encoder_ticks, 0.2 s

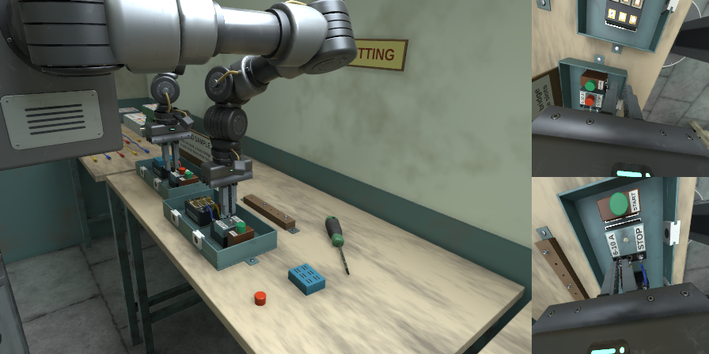R joints 91 10 -117 120 -66 -13 111, 378 -101 890, 1 0 -100, -100 6 -1, 8. L joints 96 17 -115 133 -69 -11 109, 356 144 937, 1 0 -100, -100 7 -1, 13. Torso joints 797. Camera -48 -738 1272, 60 71 -36, 77 -64 2
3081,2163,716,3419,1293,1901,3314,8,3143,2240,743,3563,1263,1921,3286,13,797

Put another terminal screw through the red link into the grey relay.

3078,2168,715,3416,1295,1902,3306,0,3143,2240,743,3562,1263,1922,3286,13,796
